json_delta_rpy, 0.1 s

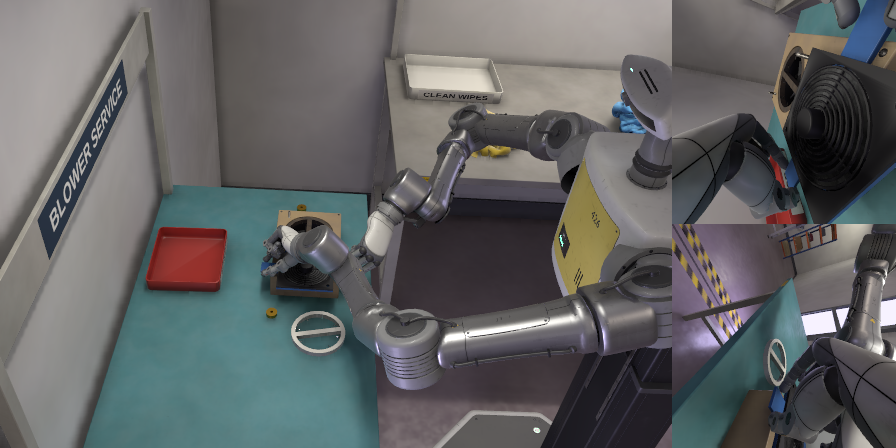R 546 -165 76, 64 -1 -77, 8 100 5, 17, tips 15 28 134, 17 72 135, 7 48 68, -11 47 60. L 731 -169 74, 64 -1 -77, -3 100 -4, 16, tips 15 -28 134, 16 -73 135, 7 -48 68, -11 -47 60. Base. Camera 637 936 1162, -4 -76 -65, -100 0 6

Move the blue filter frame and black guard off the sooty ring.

{"right": {"position": {"x": 2.2, "y": -5.1, "z": 11.4}, "rotation": {"roll": -0.2, "pitch": -0.2, "yaw": -3.1}, "grip": 0.19, "middle": {"middle_x": 0.0, "middle_y": 0.0, "middle_z": 1.1}, "ring": {"ring_x": 0.0, "ring_y": -1.1, "ring_z": 1.0}}, "left": {"position": {"x": -3.0, "y": 2.1, "z": 10.6}, "rotation": {"roll": 0.0, "pitch": 0.0, "yaw": -0.3}, "grip": 0.19, "thumb": {"thumb_x": 0.0, "thumb_y": 1.2, "thumb_z": 0.0}, "index": {"index_x": 0.0, "index_y": -1.1, "index_z": 0.0}, "middle": {"middle_x": 0.0, "middle_y": 0.0, "middle_z": 1.0}}}
